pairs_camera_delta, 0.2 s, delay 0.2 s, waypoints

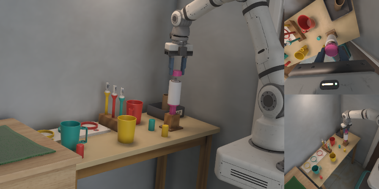R 145 -95 1995, -8 97 25, 93 -2 38, 43. Base. Camera 645, 7 -97 -25

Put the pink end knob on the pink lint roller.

position x=-1 y=+14 z=+4 grip=-10 | base forward=+0 left=+0 turn_left=+0.0
